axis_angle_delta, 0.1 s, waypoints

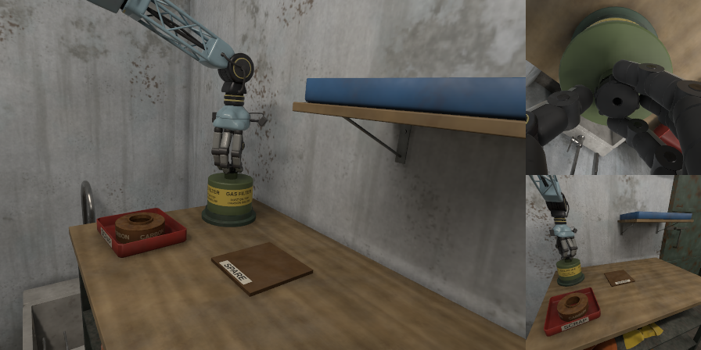R 882 207 168, -1 0 -100, -79 -61 1, 46, tips 0 -33 175, 30 8 176, 0 37 178, -30 5 176. Camera 360 -614 379, 60 76 -24, 79 -61 6

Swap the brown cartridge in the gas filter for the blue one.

position: 0.0 0.0 4.0; rotation: -0.54 0.01 -0.84 0.2; gripper: 6.9; thumb: 0.0 -1.4 0.1; index: 0.0 3.1 0.1; middle: 0.0 1.1 0.0; ring: 0.0 3.0 0.1
